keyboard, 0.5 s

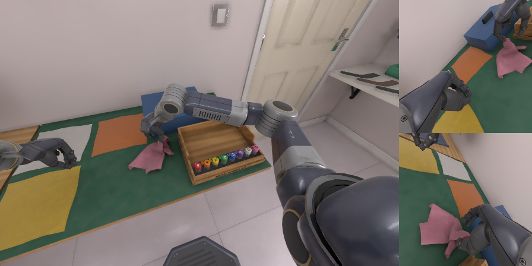R -178 437 391, 0 100 0, -88 0 48, 37, tips 15 21 124, 23 73 125, 7 73 126, -10 40 66, -22 39 60. L -406 393 237, 1 100 0, 9 0 -100, 0, tips 16 -44 124, 23 -54 125, 6 -51 125, -10 -41 61, -21 -40 55. Base. Camera 551, 0 72 69, 100 0 0

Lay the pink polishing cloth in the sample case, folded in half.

R> a14 f8 s31 q16
